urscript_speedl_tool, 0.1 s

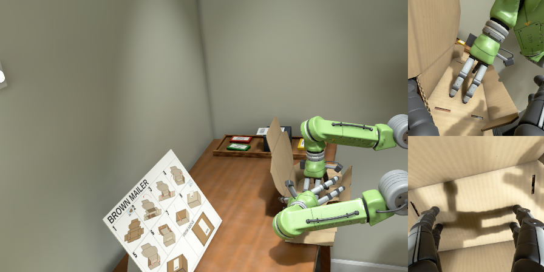R 297 849 1401, 0 100 0, -47 0 -88, 126, tips 19 -75 146, 18 75 146, -18 75 146, -18 -75 146. L 262 778 1312, 43 16 89, 83 -46 -32, 126, tips 19 101 127, 18 -102 128, -18 -103 128, -18 103 129. Base. Camera 1638, -4 38 92, 99 12 0

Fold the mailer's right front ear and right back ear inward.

speedl(in_tool([0.000, 0.000, 0.000, 0.00, 0.00, 0.00]), a=5) # right
rq_move(14) # right
set_thumb([0.000, 0.000, 0.000]) # right
set_index([0.000, 0.000, 0.000]) # right
set_middle([0.000, 0.000, 0.000]) # right
set_ring([0.000, 0.000, 0.000]) # right
speedl(in_tool([-0.070, 0.034, -0.016, -0.18, -0.31, 0.63]), a=5) # left
rq_move(0) # left
set_thumb([0.000, 0.000, 0.000]) # left
set_index([0.000, 0.000, 0.000]) # left
set_middle([0.000, 0.000, 0.000]) # left
set_ring([0.000, 0.000, 0.000]) # left
set_base([0.000, 0.000, 0.00])
